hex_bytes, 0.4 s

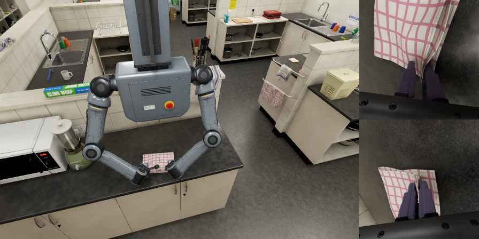R -65 1204 787, -8 82 56, 11 57 -82, 8. L -246 1208 765, -8 82 56, 11 57 -81, 18. Base. Camera 2139, 0 68 73, 100 0 0

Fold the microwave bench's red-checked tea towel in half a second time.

7FF81A72A800800800CFF807816725800800800CF5800800800
